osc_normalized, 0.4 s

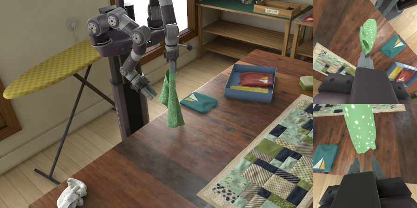R 338 -14 210, 65 41 -64, 53 -85 0, 34. L 471 66 417, 0 -1 -100, -76 65 0, 2. Base. Camera 1784 -619 1214, -76 33 -56, 45 89 -9

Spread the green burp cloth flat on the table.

[0.000, 0.000, 0.000, 0.000, 0.000, 0.000, 0.28, 0.000, 0.000, 0.000, 0.000, 0.000, 0.000, 1.00, 0.000, 0.000, 0.000]
